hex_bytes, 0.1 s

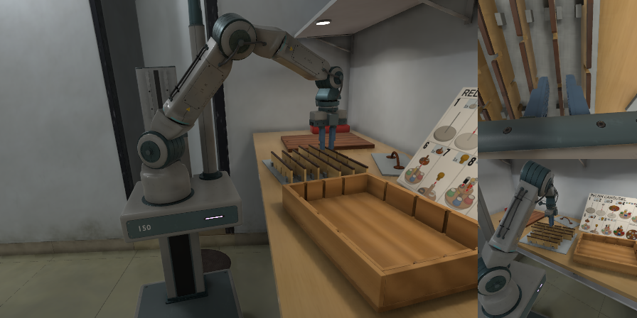R 289 226 905, -1 100 0, 99 1 14, 21. Base. Camera 313, -2 27 96, 100 6 0

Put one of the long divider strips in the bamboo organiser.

80C7FE811800800800CED800800800
